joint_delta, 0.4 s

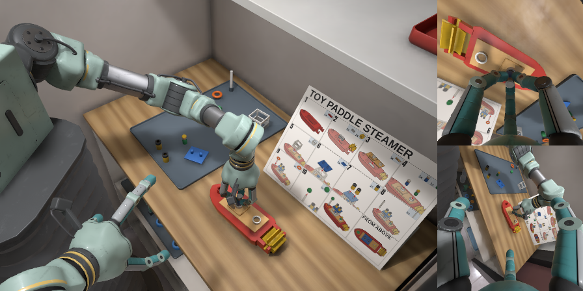R joints 50 43 -38 136 -112 79 -137, 368 -37 327, 7 84 -53, 96 8 26, 142, tips 0 -82 147, 71 41 147, -71 41 147. L joints 48 30 -46 94 106 -137 123, 514 212 88, 0 -1 -100, -89 -46 0, 9, tips 0 12 146, 11 -6 146, -11 -6 146. Torso joints 486. Base. Camera 597 -318 881, -17 65 -74, 97 24 -1

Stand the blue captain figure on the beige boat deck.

L493502506499492505489491t500495497i495504497m505504497 B500500500
